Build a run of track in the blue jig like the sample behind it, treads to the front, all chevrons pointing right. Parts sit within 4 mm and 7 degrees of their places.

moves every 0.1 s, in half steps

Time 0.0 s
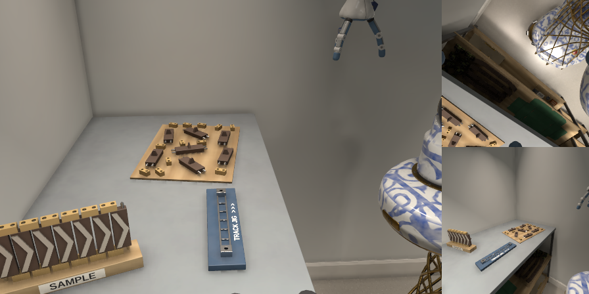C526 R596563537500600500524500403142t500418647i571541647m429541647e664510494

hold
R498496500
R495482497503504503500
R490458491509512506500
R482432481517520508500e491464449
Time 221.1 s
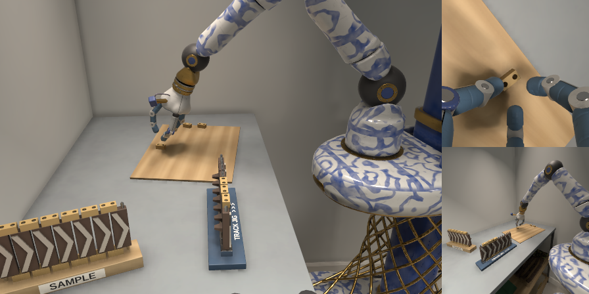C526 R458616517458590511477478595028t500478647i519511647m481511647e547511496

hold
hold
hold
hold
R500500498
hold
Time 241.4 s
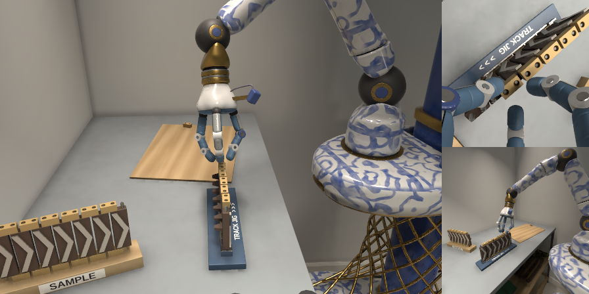C526 R501595439505592461410487459027t500478647i519511647m481511647e562501498

R479488600516546493500
R476506611516552493500
R473516615518554494500
R475520615517556496500
R476518613515556499500
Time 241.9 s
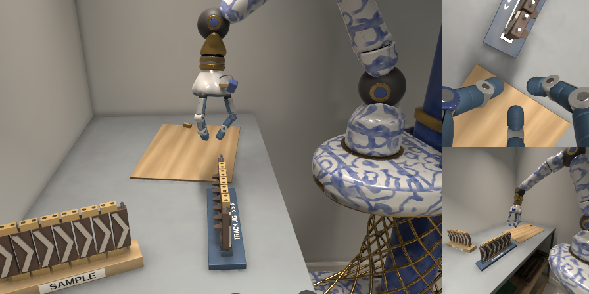C526 R494596468495596474400495504028t500478647i519511647m481511647e568498499

R475520615514556501500
R475520615512556503500
R474520613511556505500
R476520613509556506500
R476522613509556506500e489508520
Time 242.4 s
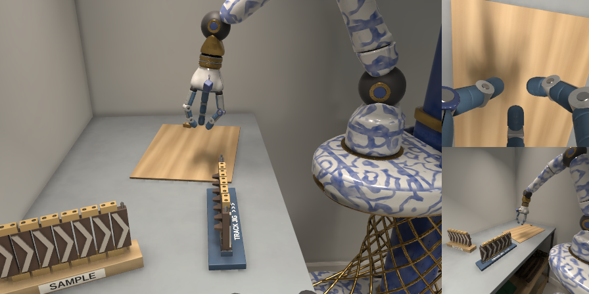C526 R487601499482598489415491552028t500478647i519511647m481511647e568498502

R473522615508556508500
R473520615507556512500
R474520613505556514500
R474520613503556515500
R473522615502554517500
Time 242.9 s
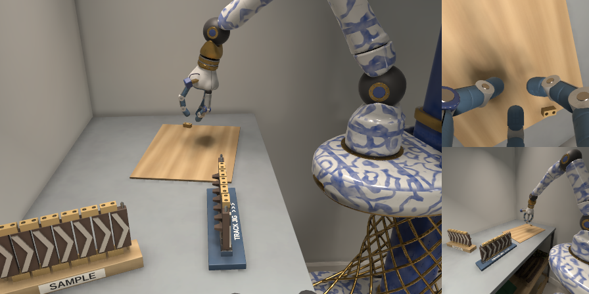C526 R481606530472596505454482587028t500478647i519511647m481511647e563502508

R476524613502552519500
R476530610499552520500
R477536599499546520500
R484536568501532515500
R490532535500516508500
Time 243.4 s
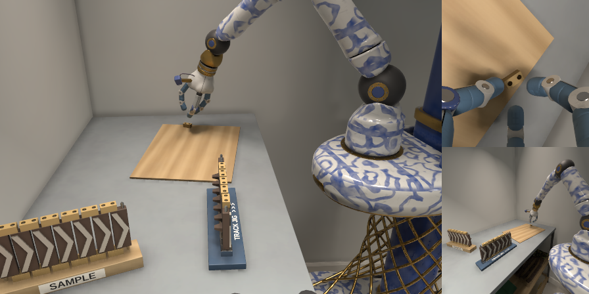C526 R475614557462591518496479598028t500478647i519511647m481511647e556509514

R495520511501506504500
hold
hold
hold
R494512501
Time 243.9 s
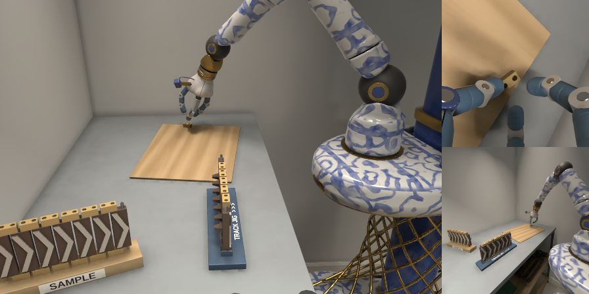C526 R474617558461590520499478598028t500478647i519511647m481511647e554510515

R489526504
R484534507
R484532508
R488524506
R493514503
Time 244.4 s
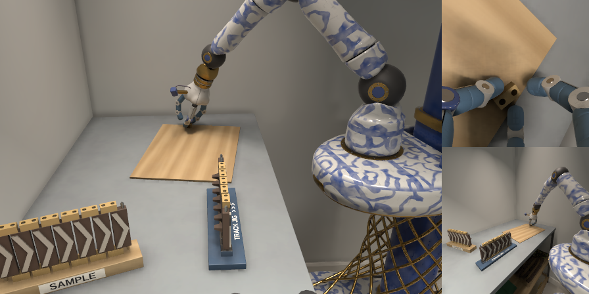C526 R471624560461590520499478598028t500478647i519511647m481511647e549515518

hold
hold
R500500500t500503500i498499500m503498500
Rt500505500i496498500m505497500
Rt500505500i496498500
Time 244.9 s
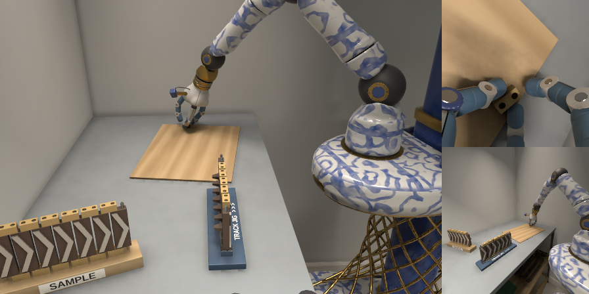C526 R471625560461590520499478598021t500482647i517510647m484509647e549516518

Rt500505500i496498500m504497500
Rt500503499i497498499m503498498
Rt500505498i494497497m506496497
Rt500504498
Rt500504498i496498498
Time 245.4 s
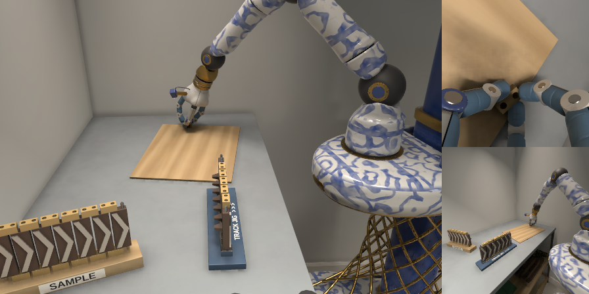C526 R471625560461590520499478598012t500485646i510506644m488509646e549516518

hold
Ri499499500m504495498
hold
R500496500
R500484498
